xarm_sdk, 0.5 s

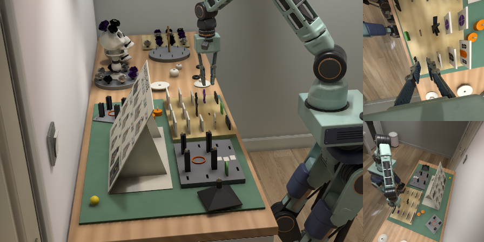R 399 -341 132, 0 0 -100, 100 5 0, 22. Base. Camera 637 1653 918, -6 -90 -43, -100 8 -4
arm.set_servo_cartesian([398.5, -340.8, 131.5, -179.7, -0.2, 93.0])
arm.set_gripper_position(135)
base.move(0.0, 0.0, 0.0)

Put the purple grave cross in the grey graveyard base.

arm.set_servo_cartesian([412.7, -366.7, 117.6, -180.1, 0.3, 93.0])
base.move(-0.1, 0.1, 0.0)
